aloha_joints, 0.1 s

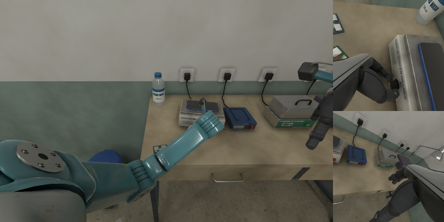R joints 111 13 -76 90 63 -97 72, 567 -10 267, 0 0 -100, 100 0 0, 96, tips 15 -12 123, 21 106 124, 4 106 125. L joints 39 9 -16 96 -15 -98 167, 633 290 34, 89 6 -46, 40 -58 71, 14, tips 15 -26 124, 16 -66 125, 6 -43 74. Torso joints 226. Camera 164 61 495, 57 56 -60, 70 -71 0
[0.688, 0.162, -0.281, 1.678, -0.254, -1.703, 2.919, 0.14, 0.015, -0.026, 0.124, 0.016, -0.066, 0.125, 0.006, -0.043, 0.074, 1.939, 0.228, -1.325, 1.570, 1.103, -1.685, 1.256, 1.00, 0.015, -0.012, 0.123, 0.021, 0.106, 0.124, 0.004, 0.106, 0.125, 0.226]

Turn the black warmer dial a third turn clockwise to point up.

[0.692, 0.162, -0.278, 1.667, -0.252, -1.694, 2.918, 0.15, 0.014, -0.025, 0.125, 0.015, -0.068, 0.125, 0.006, -0.044, 0.074, 1.939, 0.228, -1.325, 1.569, 1.103, -1.685, 1.256, 1.00, 0.015, -0.012, 0.123, 0.021, 0.106, 0.124, 0.004, 0.106, 0.125, 0.227]
